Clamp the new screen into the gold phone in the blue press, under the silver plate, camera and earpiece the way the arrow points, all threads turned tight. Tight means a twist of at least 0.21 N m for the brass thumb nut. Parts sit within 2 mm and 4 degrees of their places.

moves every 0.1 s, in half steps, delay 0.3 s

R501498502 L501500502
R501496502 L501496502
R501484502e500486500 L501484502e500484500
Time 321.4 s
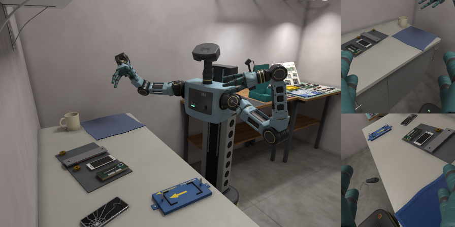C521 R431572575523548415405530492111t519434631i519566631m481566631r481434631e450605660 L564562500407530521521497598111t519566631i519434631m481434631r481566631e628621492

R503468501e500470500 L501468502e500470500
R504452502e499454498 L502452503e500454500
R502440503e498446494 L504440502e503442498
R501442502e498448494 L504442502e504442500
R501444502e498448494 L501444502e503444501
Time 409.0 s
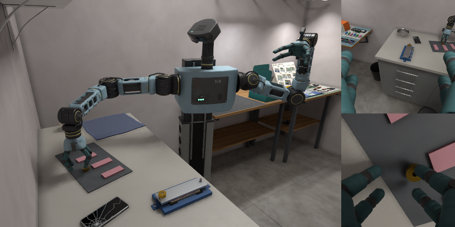C521 R403635448500600500599500513040t518472631i519529631m481527631r481473631e423570522 L632531499432530432429496570111t519566631i519434631m481434631r481566631e673590549

R507530501498572499500
R504534501500540500500
R502522501
hold
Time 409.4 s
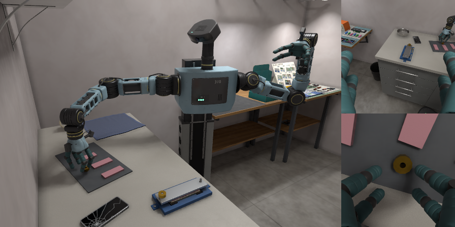C521 R406638448500600500581500442040t518472631i519529631m481527631r481473631e423571521 L632531499432530433429496570111t519566631i519434631m481434631r481566631e673590549

hold
hold
hold
hold
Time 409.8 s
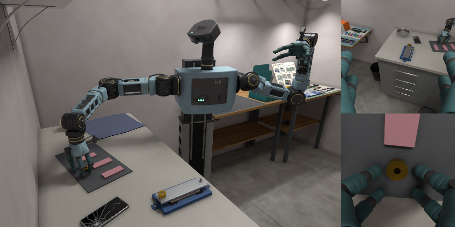C521 R406641448500600500577500436040t518472631i519529631m481527631r481473631e423571520 L632531499432530433429496570111t519566631i519434631m481434631r481566631e673590549

hold
R503498503
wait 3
Rt500505500i500495500m500495500r500506500
Rt500511500i500489500m500489500r500512500
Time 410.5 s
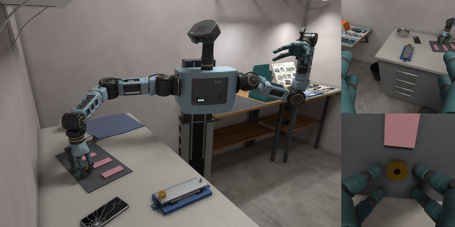C521 R406641448500600500577500436040t518472631i519529631m481527631r481473631e423571521 L632531499432530432429496570111t519566631i519434631m481434631r481566631e673590549

Rt500511500i500489500m500489500
Rt500504500i500491500m500496500r500505500
Rt500497500i500501500m500496500r500504500
Rt500505499i500493498m500494498r500506498
Rt500511496i500486495m500487495r500513495
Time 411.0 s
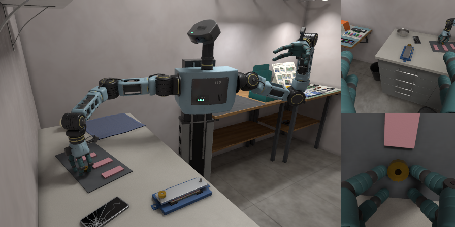C521 R406641448500600500577500436024t518480631i519521631m481518631r481482631e423571521 L632531499432530433429496570111t519566631i519434631m481434631r481566631e673590549

Rt500515494i500480492m500483492r500517492
R502496501t500513495m500487494r500513494
R502476501500494500500i500479492m500492497
R507452501498482499500
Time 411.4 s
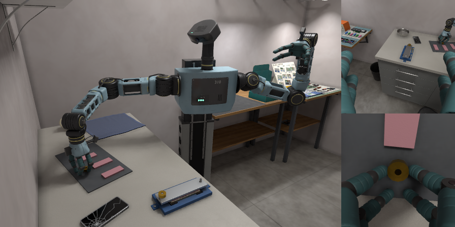C521 R406641448500600500577500436023t518481630i519520631m481510628r481491628e423571521 L632531499432530433429496570111t519566631i519434631m481434631r481566631e673590549

R520430498498450499500
R534422494500416500500
R553432489500388500500
R568450486500376500500
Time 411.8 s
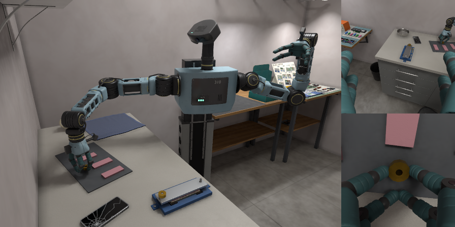C521 R407634447500600500584500446021t518482630i519520631m481506627r481494627e423570522 L632531499432530433429496570111t519566631i519434631m481434631r481566631e673590549

R581472484500372500500
R588486482500370500500
R591496481500370500500
R593498481501370498500
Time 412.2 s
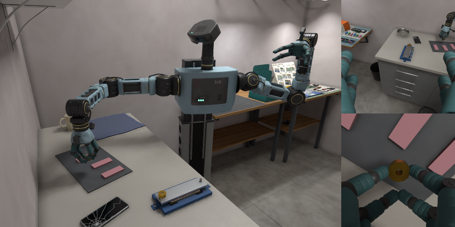C521 R418624445500600500599500514021t518482630i519520631m481506627r481494627e423569521 L632531499432530432429496570111t519566631i519434631m481434631r481566631e673590549

R593498481501372498500
R592498483500372500500
R591498481498372499500
R591498481498370499500e510494459
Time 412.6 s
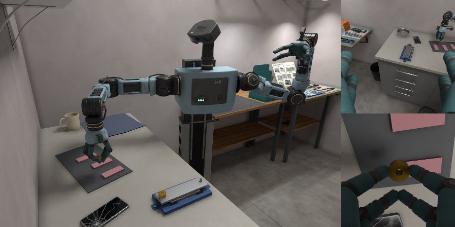C521 R434624441500600500559500581021t518482630i519520631m481506627r481494627e423569517 L632531499432530432429496570111t519566631i519434631m481434631r481566631e673590549

R592500480501370498500e513494453
R593500481500370500500e516490449 Le498500499
R593500481500372500500
R591496481498372499500
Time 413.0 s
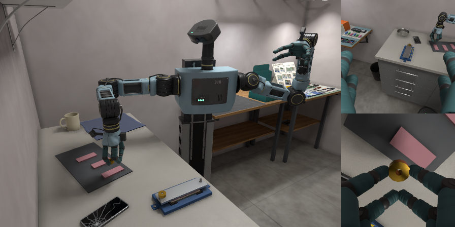C521 R449624438500600500493500600021t518482630i519520631m481506627r481494627e425569509 L632531499432530432429496570111t519566631i519434631m481434631r481566631e672590549

R591496481500372497500
R591498481500370497500
R591498481498370499500e536492441
R591498481498370499500e538488441
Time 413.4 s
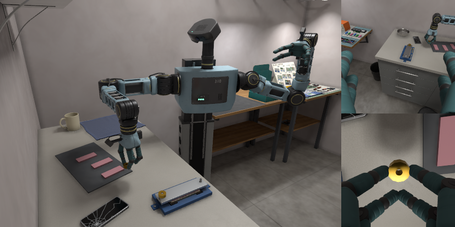C521 R467624433500600500418500557021t518482630i519520631m481506627r481494627e429568500 L632531499432530432429496570111t519566631i519434631m481434631r481566631e672590549

R591498481498370499500
R592498483500372500500
R592498483500372500500t500511497i500478491
R591498481498372499500
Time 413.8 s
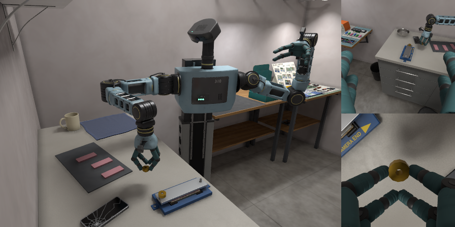C521 R483624430500600500402500481021t518482630i519520631m481506627r481494627e435566489 L632531499433530432429496570111t519566631i519434631m481434631r481566631e673590549

R591498481498370499500
R591498481498370499500e563494446
R591498481500370500500
R591500481500372500500
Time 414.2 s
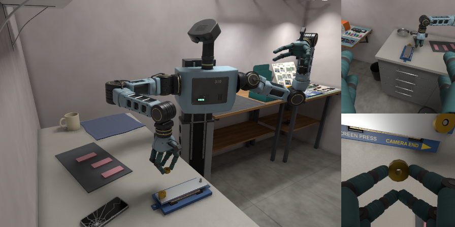C521 R498624426500600500436500423021t518481630i519519631m481506627r481494627e445566479 L632531499433530432429496570111t519566631i519434631m481434631r481566631e673590549

R588502482500374497500
R582506482500384497500
R560518487498412499500
R536530494498444499500
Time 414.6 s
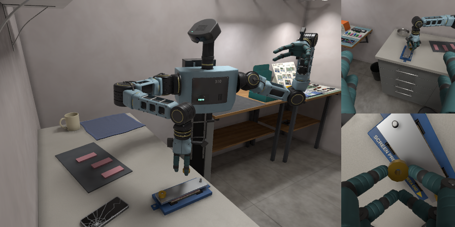C521 R514624423499600500511501401021t518481631i519519631m481506627r481494627e457565470 L632531499433530432429496570111t519566631i519434631m481434631r481566631e673590549

R517524498498472499500
hold
hold
R497500503
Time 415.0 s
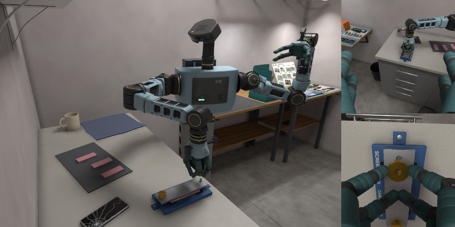C521 R525627420500600500557500418021t518481631i519519631m481506627r481494627e464567467 L633531499432530432429496570111t519566631i519434631m481434631r481566631e673590549

hold
hold
R496504502
R496508502
R496510502
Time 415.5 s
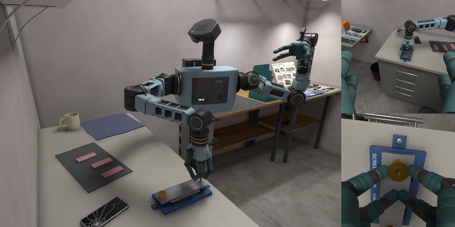C521 R525628420500600500559500420021t518481631i519519631m481506627r481494627e464568467 L633531499432530432429496570111t519566631i519434631m481434631r481566631e673590549

R497510503
R497510503
R499512502
R499512502
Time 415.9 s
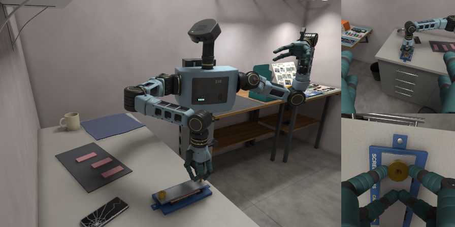C521 R525630421500600500559500420021t518481631i519519631m481506627r481494627e464568467 L633531499432530432429496570111t519566631i519434631m481434631r481566631e673590549

R499510502
R497506503
hold
hold
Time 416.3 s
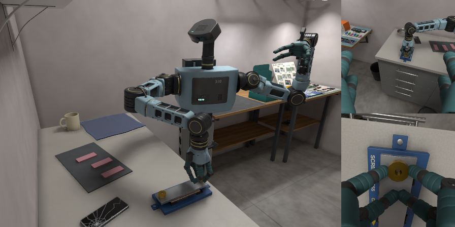C521 R525632421500600500559500420021t518481631i519519631m481506627r481494627e464569467 L633531499432530432429496570111t519566631i519434631m481434631r481566631e673590549

R495502509500550500500t500518493i500472486m500485492r500515492
R492502516500600500500t500520492i500470484m500483490r500517490e490494502
R492502522500634500500r500517490
R495502525500644500500
R502500525500646500500
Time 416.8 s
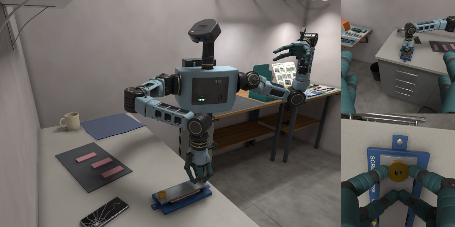C521 R524633422500600500537500407021t518482630i519519630m481505627r481495627e463569467 L633531499432530433429496570111t519566631i519434631m481434631r481566631e672590549

R507500524500646500500
R511500522501646498500
R515500520501646498500e504498495
R519500515500646500500e512496495
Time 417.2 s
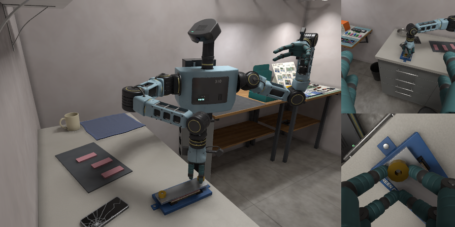C521 R524633425500600500452500412020t518482630i519519630m481505627r481495627e461569468 L633531499432530433429496570111t519566631i519434631m481434631r481566631e672590549

R521500512500644500500e516496493
R522500505500644500500e520498491
R523500501501644498500i500471485m500485491r500516491
R521500497501646498500
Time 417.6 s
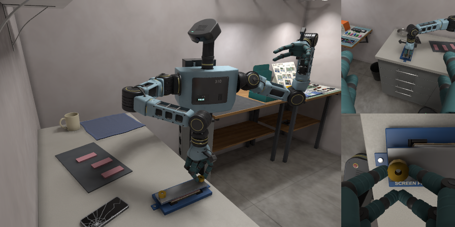C521 R527633428500600500404500471020t518482630i519519630m481505627r481495627e462568467 L633531499432530432429496570111t519566631i519434631m481434631r481566631e672590549

R519500492500646500500
R516500487500646500500
R511500483500644500500
R507500482500644500500
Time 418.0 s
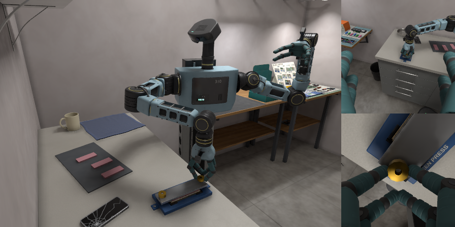C521 R531633427500600500417500556020t518482630i519519630m481505627r481495627e466569466 L632531499432530432429496570111t519566631i519434631m481434631r481566631e672590549

R502498481500646500500e516498493
R497498479500646500500e514494496
R492498481498646499500
R487498484498646499500
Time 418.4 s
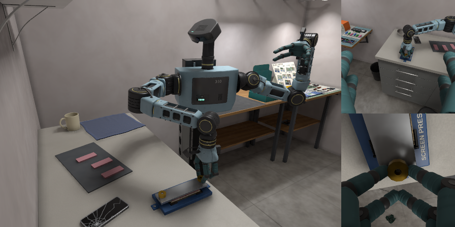C521 R533633423500600500502500600020t518482630i519518630m481505627r481495627e469569465 L633531499432530432429496570111t519566631i519434631m481434631r481566631e672590549

R483498486498646499500
R480498489501644498500
R478498495501644498500
R477498499500646500500
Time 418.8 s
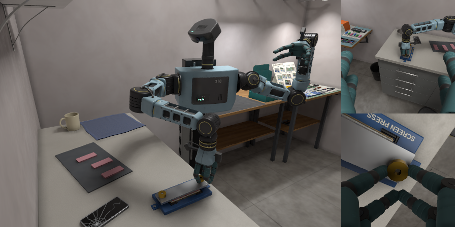C521 R531633420500600500579500561020t518482631i519518630m481505627r481495627e469569464 L632531499432530432429496570111t519566631i519434631m481434631r481566631e672590549

R478498505500638500500e483496504
R485498506500596500500e489496504
R492498504500550500500e497494503
hold
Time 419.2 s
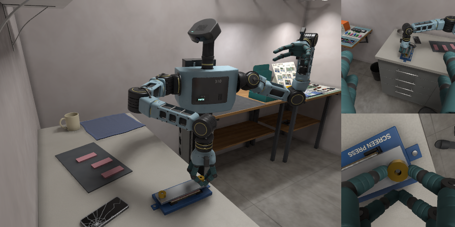C521 R527633419500600500598500479020t518482630i519518630m481505627r481495627e467569465 L632531499432530433429496570111t519566631i519434631m481434631r481566631e672590549

hold
hold
R499498502500494500500t500514495i500478491m500488494r500512494
R500498500500484500500t500505499i500492498m500496498r500504498
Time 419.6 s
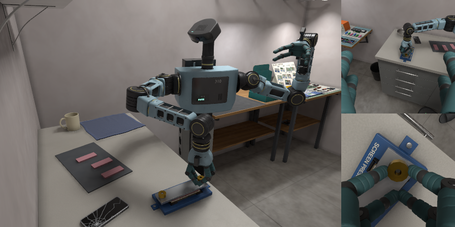C521 R526633419500600500591500458020t518482630i519518630m481505627r481495627e466568466 L632531499432530432429496570111t519566631i519434631m481434631r481566631e672590549

R503498500500466500500t500499500i500501500m500501500r500499500
R507498498498444499500t500497500i500503500m500503500r500497500
R511500499498412499500t500496500i500504500m500504500r500496500
R517500501500384500500
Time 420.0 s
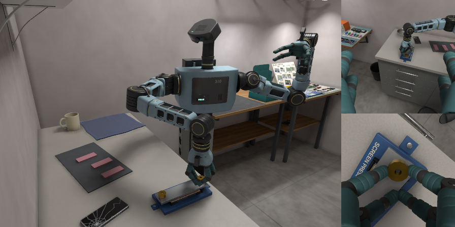C521 R527633419500600500594500466023t518481631i519520631m481507627r481494627e467568465 L633531499432530432429496570111t519566631i519434631m481434631r481566631e672590549

R521500507500364500500t500499500i500501500m500508502r500492502
R520498511500356500500m500510503r500490503
R517498514500356500500m500510503r500489503
R513498519500356500500t500499500i500501500m500508502r500492502
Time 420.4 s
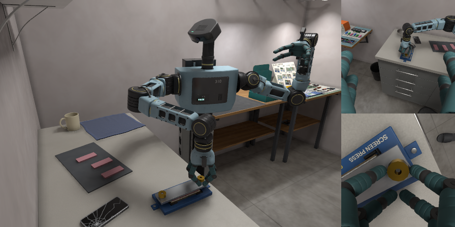C521 R529633419500600500598500519029t518477631i519523631m481510627r481490627e469569465 L633531499432530432429496570111t519566631i519434631m481434631r481566631e672590549

R511500522500356500500r500495501
R505500525498354499500m500503501r500497501e494498501
R500500526498354499500e490494502
R495498525500356500500m500502500
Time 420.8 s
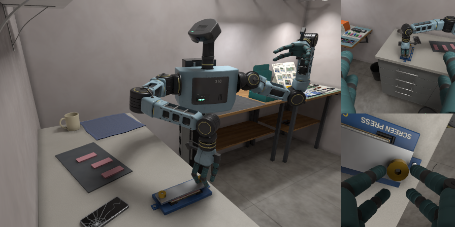C521 R533633421500600500538500592030t518477631i519523631m481521631r481479631e470569464 L633531499432530432429496570111t519566631i519434631m481434631r481566631e672590549

R489498522500356500500m500501500r500499500
R483500520500356500500
R480500518500354500500
R479500513500356500500
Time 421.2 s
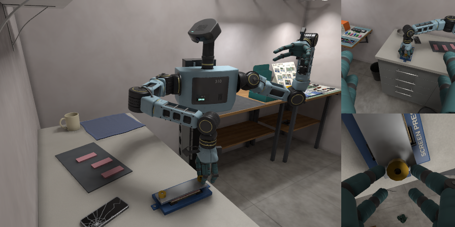C521 R533633425500600500462500593031t518476631i519524631m481523631r481477631e467568465 L633531499432530432429496570111t519566631i519434631m481434631r481566631e672590549

R477498509500356500500
R476498504500356500500
R476500498500354500500e485498506
R475500492500354500500e488496505
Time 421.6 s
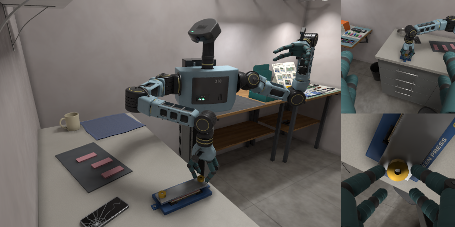C521 R529633428500600500402500518031t518476631i519524631m481523631r481477631e464569467 L633531499432530433429496570111t519566631i519434631m481434631r481566631e672590549

R478500489500354500500e492496504
R481498485500356500500
R486498483500356500500
R491500480500356500500
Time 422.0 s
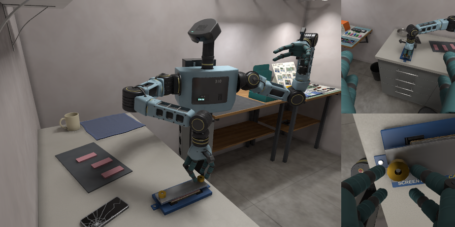C521 R526633427500600500417500444031t518476631i519524631m481523631r481477631e461568468 L633531499432530433429496570111t519566631i519434631m481434631r481566631e672590549

R497500479500354500500
R502500478500356500500
R505498481500368500500
R507498485498384499500
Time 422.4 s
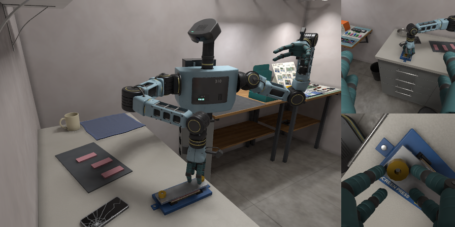C521 R524633423500600500491500400031t518476631i519524631m481523631r481477631e462569467 L633531499432530432429496570111t519566631i519434631m481434631r481566631e672590549

R506498492497404500500e511520496
R504498498497440500500e507524498
hold
hold
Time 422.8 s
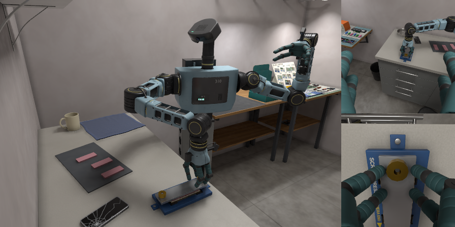C521 R525633420500600500564500423031t518476631i519524631m481523631r481477631e464570466 L633531499432530432429496570111t519566631i519434631m481434631r481566631e672590549

hold
R499500502500500500500
hold
Rt500505500i500495500m500495500r500505500
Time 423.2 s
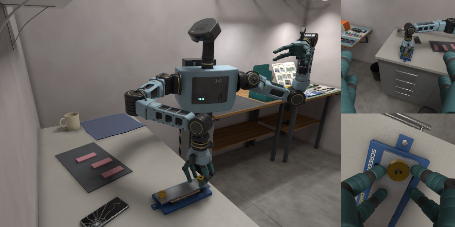C521 R525633420500600499577500437031t518476631i519524631m481523631r481477631e464572466 L633531499432530432429496570111t519566631i519434631m481434631r481566631e672590549

R497500500
R496500499501504498500t500505500m500495500r500505500e501490498
R497500500501508498500t501500500i500501500m500495500r500505500
R496498502500518500500t500509497i500486495m500487495r500514495
R495498503500536500500t500522490i500467484m500470484r500530484
R492498509500562500500t500531482i500456470m500461471r500539471
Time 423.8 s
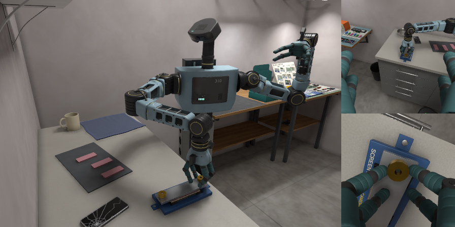C521 R525633420500600500577500436024t518480631i519521631m481518631r481481631e464571466 L633531499432530432429496570111t519566631i519434631m481434631r481566631e672590549

R490498515500596500500t500529484i500460473m500472479r500527479
R490498518500622500500t500528486i500461475m500475482r500525482
R494498523500638500500t500526487i500462477m500476484r500524484
R498498524500642500500
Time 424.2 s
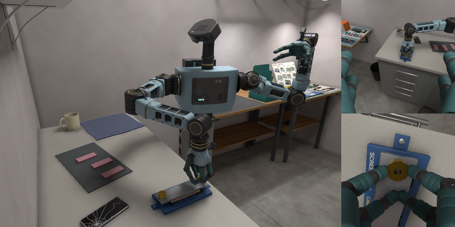C521 R524633421500600500550500413019t518482630i519518630m481505626r481495626e463571467 L633531499432530433429496570111t519566631i519434631m481434631r481566631e673590549

R504498524500644500500t501525488i500463478m500477485r500523485
R508498522501644498500
R513498519501646498500t500524489i500464479m500478486r500522486e500494500
R516498516500646500500t500524489i500465480e509494495
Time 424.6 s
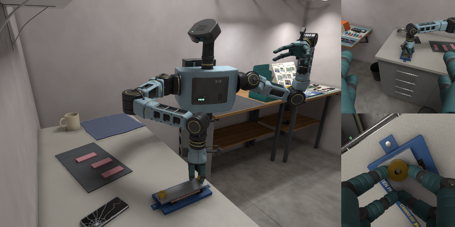C521 R524633424500600500478500402019t518482630i519518630m481505626r481495626e461572468 L632531499432530432429496570111t519566631i519434631m481434631r481566631e672590549

R520498511500646500500m500479486r500521486
R521498507500644500500i500466481m500479487r500520487
R522498502498644499500t500523490m500480488
R521498497498644499500i500467482r500520488
